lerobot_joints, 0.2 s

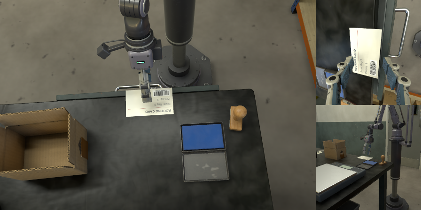R joints -26 28 159 7 71 -110, 370 209 44, 24 25 -94, -67 -66 -35, 60. Camera 547 470 751, -21 -27 -94, -67 74 -6
{"j1.pos": -25.7, "j2.pos": 27.9, "j3.pos": 159.4, "j4.pos": 7.2, "j5.pos": 71.0, "j6.pos": -110.4, "grip.pos": 56}

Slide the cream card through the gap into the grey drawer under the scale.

{"j1.pos": -26.0, "j2.pos": 32.9, "j3.pos": 163.2, "j4.pos": 7.1, "j5.pos": 70.9, "j6.pos": -110.2, "grip.pos": 56}
